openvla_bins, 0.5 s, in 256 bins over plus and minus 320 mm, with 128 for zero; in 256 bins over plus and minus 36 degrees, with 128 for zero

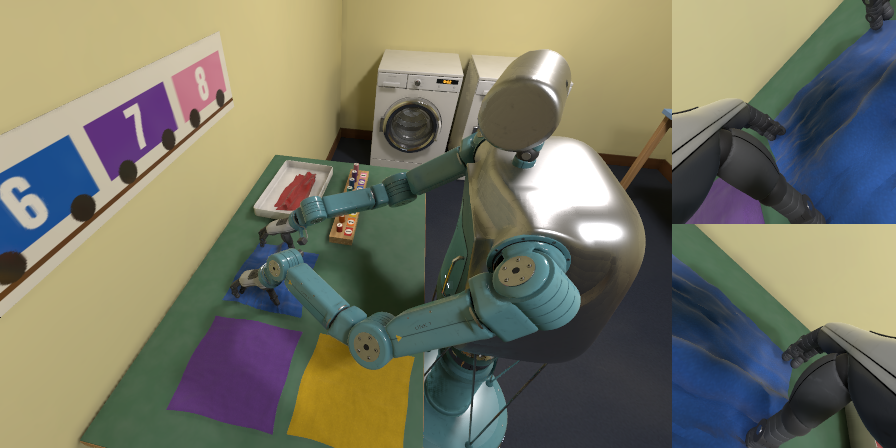R -196 79 1116, -14 72 68, -95 -29 12, 89, tips 15 -5 124, 21 98 126, 4 99 125. L -227 210 967, -4 74 67, 96 21 -18, 96, tips 15 12 123, 21 -101 126, 4 -106 126. Base. Camera 818, 1 -75 -66

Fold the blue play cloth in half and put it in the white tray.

128 128 128 128 128 128 242 128 128 128 128 128 128 128 128 128 128 129 129 128 128 128 255 128 128 128 128 128 128 128 128 128 128 128 128
